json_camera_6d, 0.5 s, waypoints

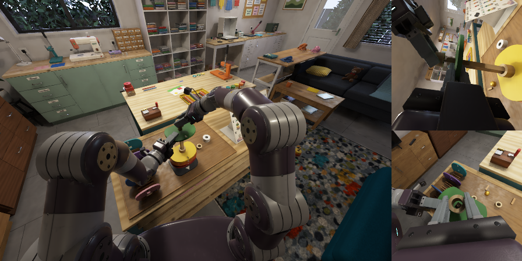R -80 -44 616, -75 37 55, 19 -68 71, 36. L -98 27 628, 47 -61 64, 0 72 69, 13. Base. Camera 756, 0 -72 -69
{"right": {"position": [-0.080, -0.044, 0.616], "rotation": [-0.634, -0.636, -0.440, 0.189, -0.679, 0.710], "gripper": 0.036}, "left": {"position": [-0.098, 0.027, 0.628], "rotation": [0.880, 0.330, -0.342, -0.004, 0.725, 0.689], "gripper": 0.013}, "base": [0.000, 0.000, 0.000]}

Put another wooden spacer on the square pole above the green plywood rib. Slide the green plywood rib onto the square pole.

{"right": {"position": [-0.080, -0.030, 0.629], "rotation": [-0.634, -0.636, -0.440, 0.189, -0.679, 0.710], "gripper": 0.027}, "left": {"position": [-0.098, 0.085, 0.683], "rotation": [0.880, 0.329, -0.342, -0.003, 0.724, 0.690], "gripper": 0.000}, "base": [0.000, 0.000, 0.000]}
